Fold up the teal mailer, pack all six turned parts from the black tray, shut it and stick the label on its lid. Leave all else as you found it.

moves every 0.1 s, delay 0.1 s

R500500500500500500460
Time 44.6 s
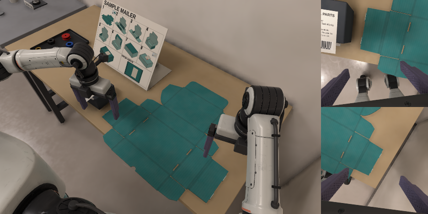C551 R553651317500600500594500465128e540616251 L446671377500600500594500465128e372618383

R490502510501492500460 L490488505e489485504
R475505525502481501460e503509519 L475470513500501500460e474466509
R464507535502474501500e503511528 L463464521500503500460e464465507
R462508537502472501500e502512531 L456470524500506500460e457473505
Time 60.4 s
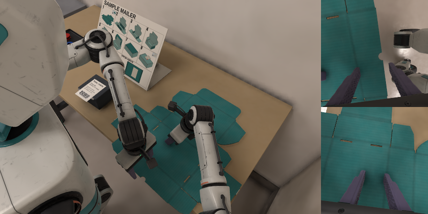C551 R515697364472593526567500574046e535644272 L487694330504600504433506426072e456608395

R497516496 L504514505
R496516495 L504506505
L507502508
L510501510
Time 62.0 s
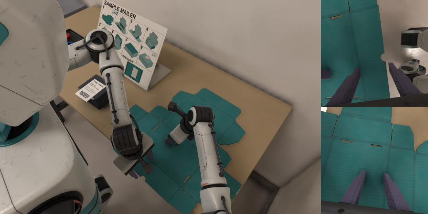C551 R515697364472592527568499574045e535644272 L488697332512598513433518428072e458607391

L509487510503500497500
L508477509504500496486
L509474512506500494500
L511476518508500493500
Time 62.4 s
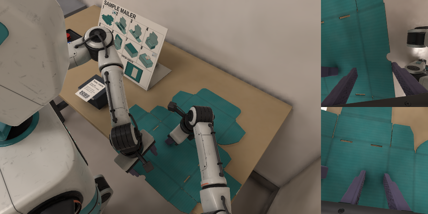C551 R515697364472592527568499574045e535644272 L490692335516597517434523428088e457604392

R496516495 L511480525510499491500
L512485532512499489500
L511490534512500490500
L511494534511500492500e495486502
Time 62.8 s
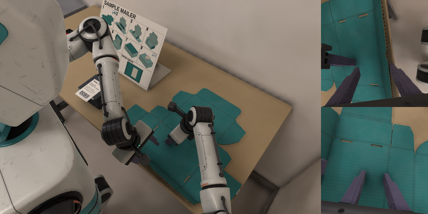C551 R515697364472592527568499574044e535644271 L494683342527592528438539432073e456596392

L514501534509499494500
L515508531507500495500
L515516525505500496500
L513521519
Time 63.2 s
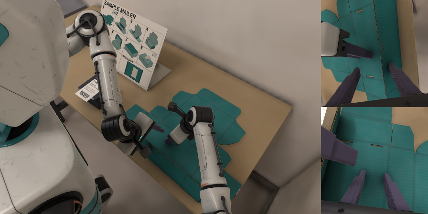C551 R515697364472592527568499574044e535644271 L499682355536585538443553437073e454593394

L509520513502500499500
L508519511
L507518511
L505514509
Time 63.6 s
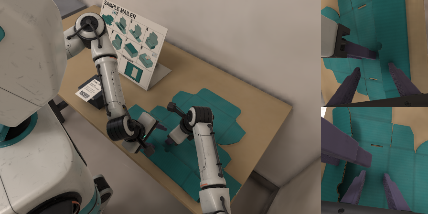C551 R515697364473592527568498573044e535644271 L502687358537584539443554438071e454596395

L498500502500500501500
L488487494496500504500
L474486486491500509500
L464493483487500513500e486496516
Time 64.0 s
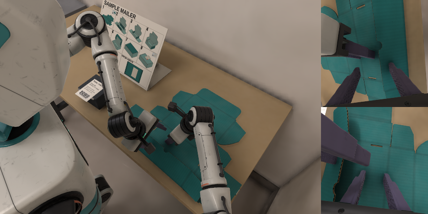C551 R515697364472592527568499574045e536644271 L498683356532588534441547435072e451594399

Re499502498 L459503489486500514500
L460507496487500512500
L474506499492500508500
L491503499
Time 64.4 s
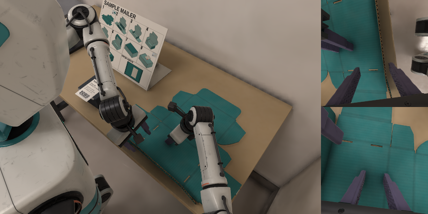C551 R515697364472592527568499574045e536643271 L483684352517597517435524428072e444595407

hold
hold
hold
hold
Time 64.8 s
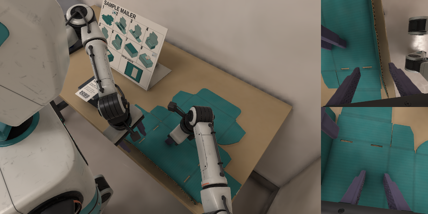C551 R515697364472592527568499574045e536643271 L480684352514598515434521428072e443596408

L500501501
L500502501
hold
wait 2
L484503512499500501500
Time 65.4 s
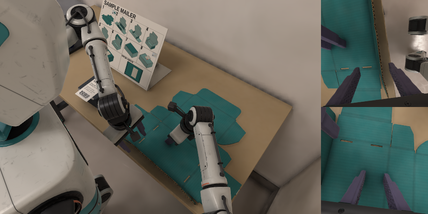C551 R515697364472592527568499574045e536643271 L480684352514598515434521428072e443596408

L468505523496499502500
L472507526492492501500
L484508523488484499500
L490507522486481498500
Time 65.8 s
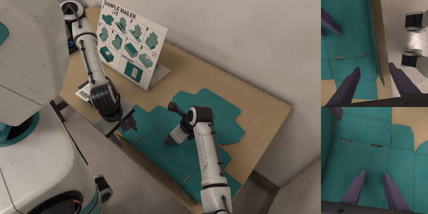C551 R515697364472592527568499574045e536643271 L470686360512599510438515423072e431598418

L493506523487482498500
L503504525492488499500
L514502526e485500504
L524501525e501497499
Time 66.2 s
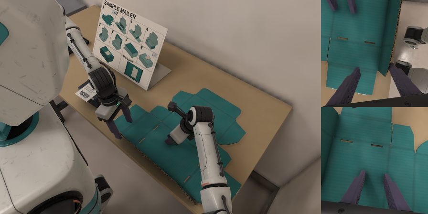C551 R515697364472592527568499574045e536643271 L469689371515599495459502409072e409603428

L531501521e509499498
L536500511e521501494
L539500500e529501491
L537502488e535502487
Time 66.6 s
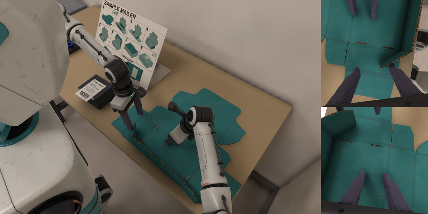C551 R515697364472592527568499574045e536643271 L483689378514599495459501409072e417603425

L531505479e535503485
L522506471e532502484
L513507467
L504505470
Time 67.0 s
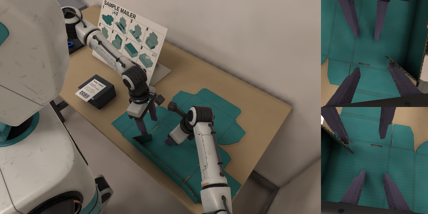C551 R515697364472592527568499574045e536643271 L494690368514599496459502409072e432604418

L499503479500500499500
L499501502
L501499527
L502495547500503501500
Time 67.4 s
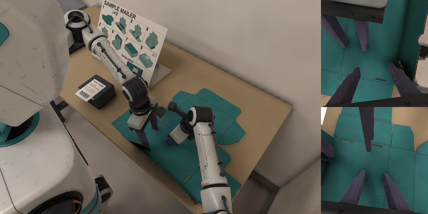C551 R515697364472592527568499574045e536643271 L494691362515599496459503409072e434605417

L501493558500506502500
L502493562501511503500
L503495562501515504500e484498507
L505499561502516505500
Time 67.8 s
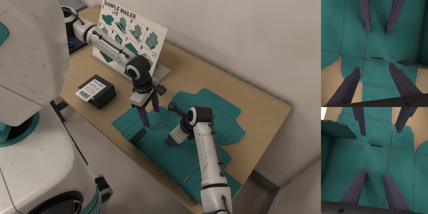C551 R515697364472592527568499574045e536643271 L495688389511599495448501415072e421605424

L507505558503515505500
L510517547504510506500
L512525534505505506500
L508518518
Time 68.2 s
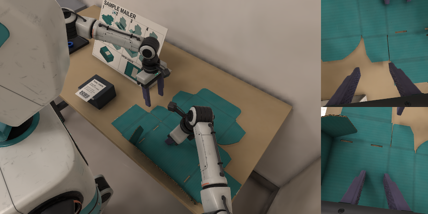C551 R515697364472592527568499574045e536643271 L498692411502600497433499426072e426609422

L504507505503501501500
hold
hold
hold
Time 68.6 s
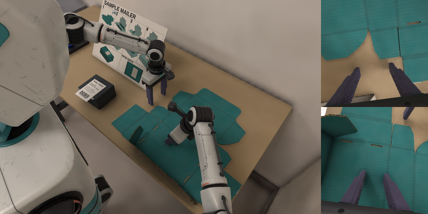C551 R515697364472592527568499574045e536643271 L499695414500600500432500427072e427610421

hold
L502510498
L505517496
L507514494
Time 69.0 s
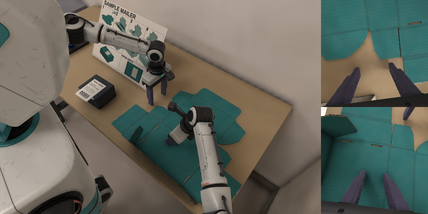C551 R515697364472592527568499574045e536643271 L500697414500600500432500427072e428610421

L508504494500499500500e508498496
L507500494
L507496494499500499500
L507488493497500497500
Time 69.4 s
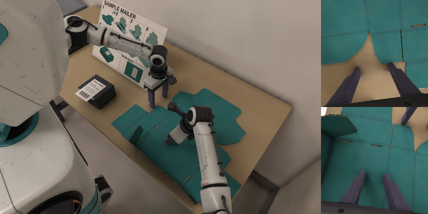C551 R515697364473592526568499574045e536643271 L501699413499600501432500426072e430611419

L508482492495499495500
L510482491493499492500
L512485489490499490500
L516489485488499487500
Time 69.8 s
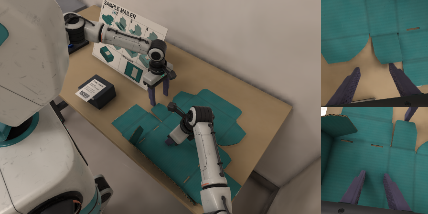C551 R515697364473593526568499574045e536643271 L503692411506600495432500427072e425609422

L519493482487499486500
L522494480488499487500
L526494478490499489500
L528498476493499492500e509506496
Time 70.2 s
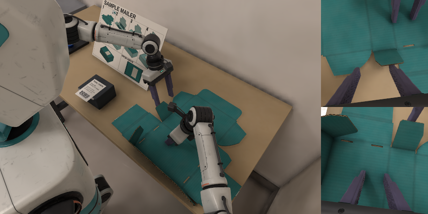C551 R515697363473593526568499574045e536643271 L511688403524595478432500427072e421614424

L530505474495499495500e518507491
L528514476497499497500e520510489
L523521480498500498500e520512488
L515521487
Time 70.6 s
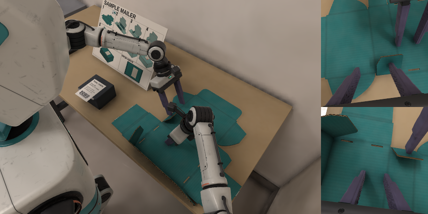C551 R515697363473593526568499574045e536643271 L523691393530591472433500426072e430618419

L508512495
L498490503502499501500
L491467508504499504500
L487457503505500506500
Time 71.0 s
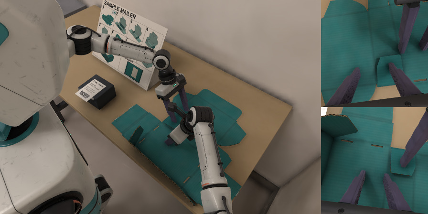C551 R515697363472593526568499574045e536643271 L525693391530591473433500426072e431618418

L486461494505500506500e500468500
L491477495504500504500e501479499
L497493499
hold
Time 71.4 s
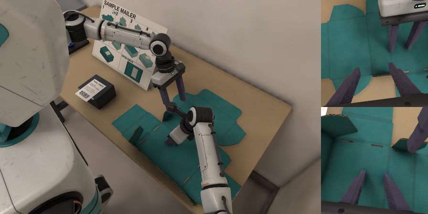C551 R515697363472592526568499574045e536643271 L520677390524595480433501426072e430606419

hold
hold
hold
hold
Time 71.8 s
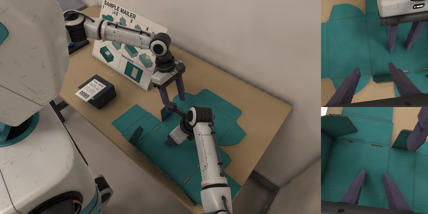C551 R515697363473593526568499574045e536643271 L519677390523595480433501426072e431606419

hold
R504490490
R511465480499500499526 L499501496500500501500
R513450469499501494500 L489502474501500502500
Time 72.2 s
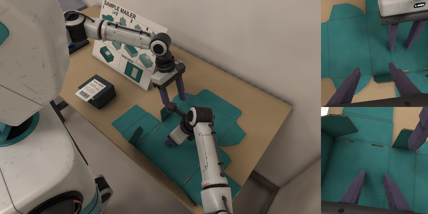C551 R515696361472593524567501574046e536642270 L519678390523595479433500426072e431606419

R508455454496501490500 L479504450503501504500
R505464444495502487500 L474507441505501505500e512487491
R502472439494502485500 L474509441505501505500e517487487
R493482437493502483500 L475515444504501505500e521494484
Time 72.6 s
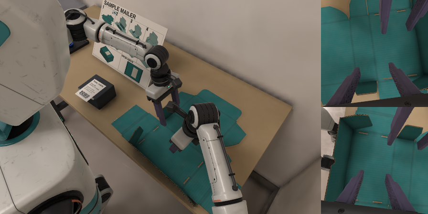C551 R520676340489597521569492572071e541630253 L511680369517597485432501427072e435602415

R487495439493501483500 L479523452503500504500e522502483
R494520450495500488500 L487534471e516511488
R506540462496500493500 L495541489500500501500
R518534469 L499537498
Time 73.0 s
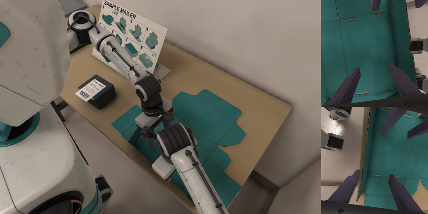C551 R517679316511598514567482572071e539629238 L503692352513598489432501427072e443606410

R525518473499501501500 L500528499
R526509481501509506500 L500515500
R524508489501516511500
R524507494502519514500
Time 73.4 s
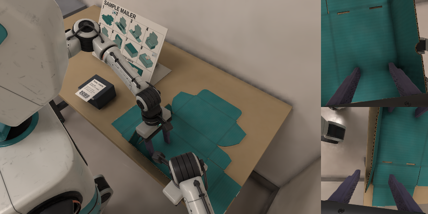C551 R527687306507599513574486565071e534626223 L503698352513598488432500427072e443609410

R523506497502519513500
R525503506501512508500e502498503
R526501516
R524501525
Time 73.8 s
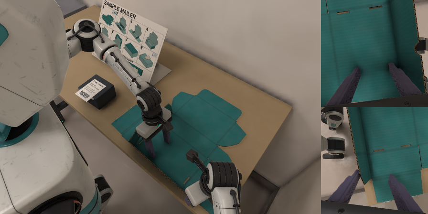C551 R537688307494599515588498547072e534626224 L503698352513599488432500427072e443608409

R519501531
R509501537
R499501539
R487503535
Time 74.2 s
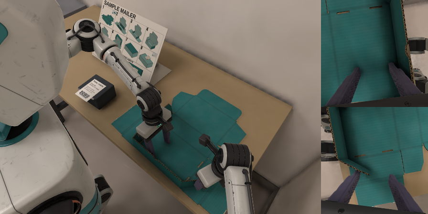C551 R543688321494599514588498548071e539630239 L503698352513599488432500427072e444608409

R477504529
R471506520
R467507511
R469506502
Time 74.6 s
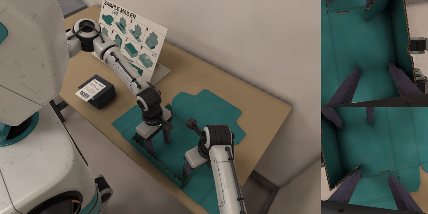C551 R534690331495599514588497548071e540633247 L503698352513599488432500427072e444608409

R479504497
R503501498
R527498503500501501500
R539495505499508502500e503492503
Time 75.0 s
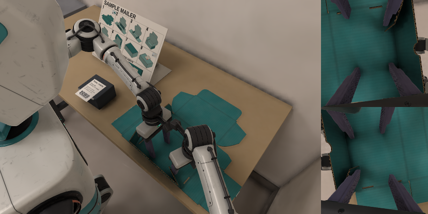C551 R528691332495599515588497547071e540634248 L503698352513599488432500427072e444608409

R540494504498515502500e504490505
R533495504497521502500e503494507
R523497504497525502500
R517498504497527502500
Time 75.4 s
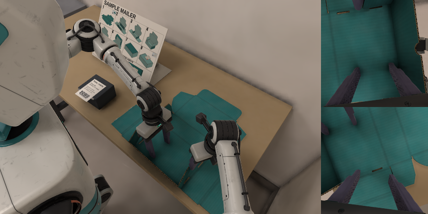C551 R543688333495599513597502524071e541632251 L503698352513599488432500427072e443609409

R515498504497527502500
R514498504497527502500
R514499504496527502500
R514500505497526503500
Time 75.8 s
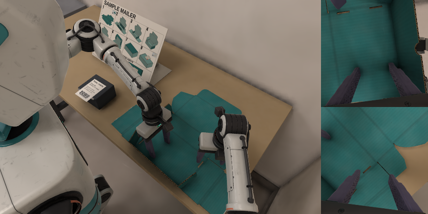C551 R549687335497600509598505482071e541631256 L503698352513599488432500427072e444609409

R515501505497526503500
R516503505496527502500
R517506507496526502500
R520517511497519501500
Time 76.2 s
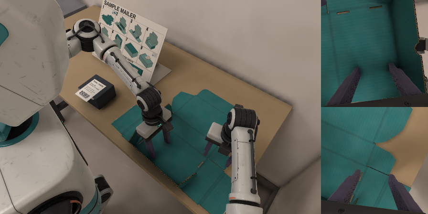C551 R555687337496600505583507444071e541632262 L503698352513599488432500427072e443609409

R522525513498511500500
R515519508499505499500
hold
hold
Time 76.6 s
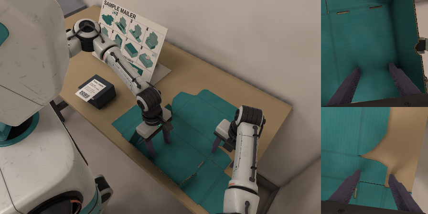C551 R562694341496600503573505432071e540633268 L503698352513599488432500427072e444609409

hold
hold
hold
R501502501
R502503501
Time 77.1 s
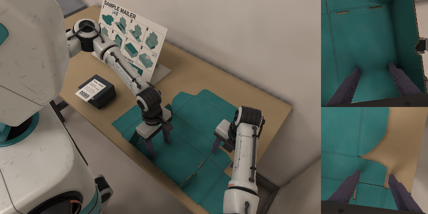C551 R562694341497600504573505432071e540633268 L503698352513599488432500427072e443609409

R502502501500500501500
R501502501
hold
hold
R499510501
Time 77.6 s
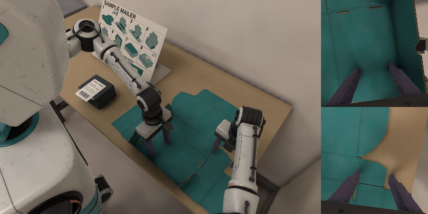C551 R562695341496600504573506432071e540634268 L503698352513599488432500427072e443609409

R497517502
R494513505
R493504507
R494500507e500497501
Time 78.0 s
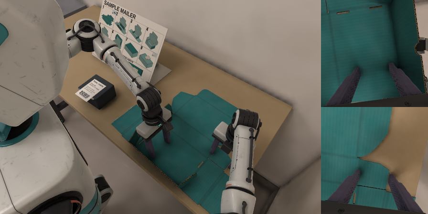C551 R561699342496600503573505432072e539635269 L503698352513599488432500427072e444609409

R495496506
R494488506
R493483508502499502500
R490481510505499505500
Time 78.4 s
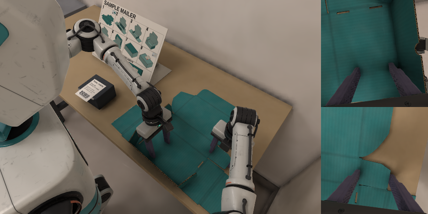C551 R561695342497600503573504432073e540633269 L503698352512599489432500427072e444608409

R488481512508500509500
R485484515511499512500
R481488518513499514500
R502502500499500500500 L501501501500500500500
